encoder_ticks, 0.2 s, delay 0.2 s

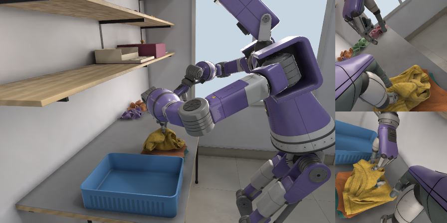R joints 81 62 -65 127 60 -60 25, 447 -132 207, 2 3 -100, 77 64 4, 24, tips 15 20 124, 15 75 125, 6 43 74, -10 40 66. L joints 87 31 -71 86 94 -66 -47, 496 16 151, 0 -1 -100, 5 100 -1, 0, tips 16 -40 123, 16 -57 125, 7 -45 63, -10 -43 56. Torso joints 453. Base. Camera 268 953 569, 20 -93 -32, -98 -20 -3
2971,2748,1309,3495,2733,1370,2337,24,15,20,124,15,75,125,6,43,74,-10,40,66,3039,2398,1242,3031,3114,1298,1513,0,16,-40,123,16,-57,125,7,-45,63,-10,-43,56,453,0,0,2048

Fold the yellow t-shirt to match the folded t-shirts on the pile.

2971,2748,1309,3495,2733,1369,2338,24,15,20,124,14,74,125,6,43,74,-10,40,66,2994,2420,1283,3027,3169,1327,1446,0,17,-54,118,18,-44,119,7,-45,63,-10,-43,56,453,0,0,2048
